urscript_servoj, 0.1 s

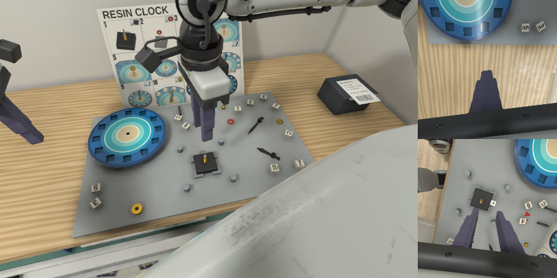R joints 107 48 -100 117 -78 87 -14, 395 -187 138, 0 0 -100, 99 -15 0, 36. L joints 104 19 -108 62 -72 84 -60, 583 146 126, 0 0 -100, -98 18 0, 0. Torso joints 371. Base. Head -32 52. Camera 134 -40 483, 52 -33 -79, -53 -85 0
servoj([1.8695, 0.8344, -1.7496, 2.0386, -1.3674, 1.5195, -0.2374]) # right
rq_move(183) # right
servoj([1.8078, 0.3310, -1.8906, 1.0847, -1.2597, 1.4709, -1.0498]) # left
rq_move(255) # left
set_torso([0.371])
set_base([0.000, 0.000, 0.0000])
set_head([-0.5569, 0.9083])

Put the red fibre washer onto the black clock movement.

servoj([1.8434, 0.9264, -1.8249, 1.9718, -1.4291, 1.4734, 0.0443]) # right
rq_move(186) # right
servoj([1.7999, 0.3186, -1.9294, 1.0737, -1.2402, 1.4343, -0.6140]) # left
